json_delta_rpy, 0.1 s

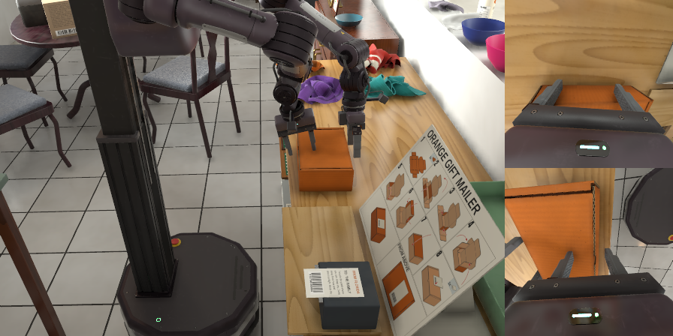R 411 -7 821, 21 9 -97, -98 -1 -21, 60. L 572 23 801, 5 -21 -98, -2 -98 21, 100. Base. Camera 309 -1169 1560, -3 82 -57, 100 1 -4

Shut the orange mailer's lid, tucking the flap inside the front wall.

{"right": {"position": {"x": -4.1, "y": -6.6, "z": 20.8}, "rotation": {"roll": 0.1, "pitch": -0.8, "yaw": 0.0}, "grip": 0.27}}
